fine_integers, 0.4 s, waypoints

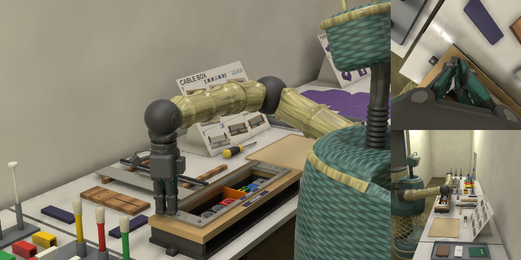R 456 259 94, 0 0 -100, 66 -75 0, 7. Base. Camera -621 964 698, 77 -57 -30, -60 -80 -2
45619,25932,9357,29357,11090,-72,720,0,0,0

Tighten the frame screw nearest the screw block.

45711,25100,9338,31269,-1906,-48,43,7,6,3
